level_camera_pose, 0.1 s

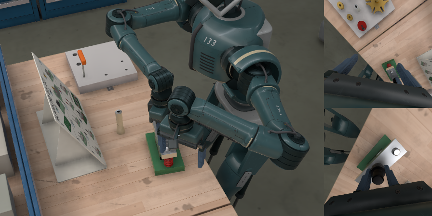R -32 1222 1249, 1 100 0, -38 1 -93, 37. L 22 1100 1017, 0 100 2, -88 -1 48, 110. Base. Camera 1343, -2 67 74, 100 3 0
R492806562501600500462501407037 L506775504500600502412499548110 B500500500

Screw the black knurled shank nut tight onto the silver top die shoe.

R492806562501600499435500424028 L505775504
